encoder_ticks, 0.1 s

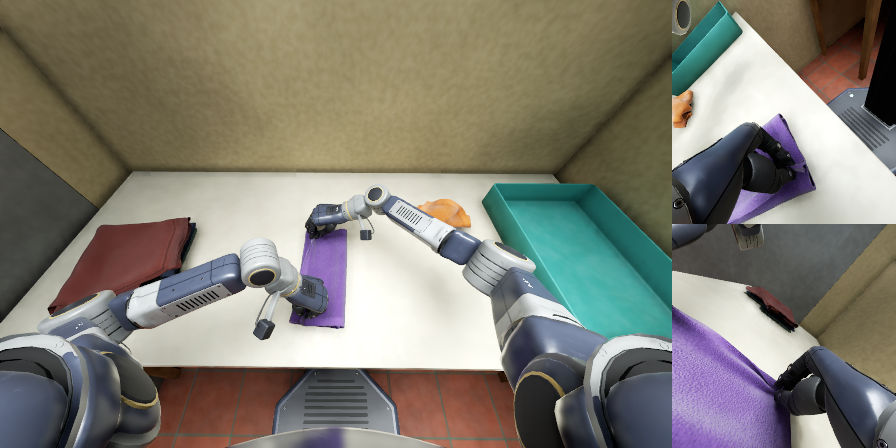R joints 19 57 -80 56 116 -52 -78, 528 68 30, 0 38 -92, 2 92 38, 0, tips 15 41 125, 22 55 127, 5 53 127, -13 47 122, -27 49 109. L joints 53 53 -104 120 60 -76 -23, 288 77 31, 0 25 -97, 2 97 25, 0, tips 16 -37 125, 22 -51 126, 8 -50 126, -13 -47 122, -27 -49 109. Torso joints 565. Base. Head 0 52. Camera 109 1 620, 62 0 -79, 0 -100 0
2264,2700,1142,2686,3373,1454,1157,0,15,41,125,22,55,127,5,53,127,-13,47,122,-27,49,109,2656,2651,862,3412,2732,1179,1788,0,16,-37,125,22,-51,126,8,-50,126,-13,-47,122,-27,-49,109,565,0,0,2048,2049,2636

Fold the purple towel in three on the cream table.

2260,2694,1145,2677,3373,1453,1147,0,21,81,102,19,30,114,5,38,119,-13,48,122,-27,49,109,2660,2648,853,3407,2726,1185,1784,0,21,-79,103,18,-28,114,5,-38,119,-13,-47,122,-28,-49,109,565,0,0,2048,2049,2636
